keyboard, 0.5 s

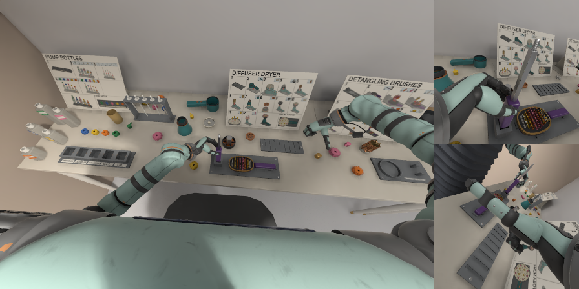R 408 553 357, 0 100 0, -100 0 9, 0, tips 104 16 35, 16 28 63, 4 29 62. L 0 543 287, 80 60 -9, -2 -12 -99, 19, tips 9 -22 106, 19 -53 106, 3 -55 107. Base. Camera 695, 0 87 50, 100 0 0

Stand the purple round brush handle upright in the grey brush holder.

L> d1 f30 w1 k1 e1 j1 x15
